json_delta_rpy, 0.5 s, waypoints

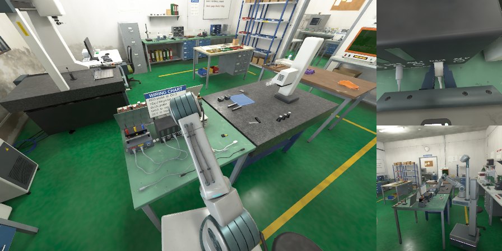R 696 36 41, 56 17 -81, 29 -96 0, 17. Base. Head -10 42. Camera 7 136 748, 73 -13 -67, -17 -98 0

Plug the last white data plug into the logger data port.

{"arm": {"position": {"x": -17.5, "y": -13.6, "z": 33.0}, "rotation": {"roll": 0.3, "pitch": 1.1, "yaw": -7.8}, "grip": 0.25}, "base": {"forward": -0.6, "left": 0.0, "turn_left": 0.0}}
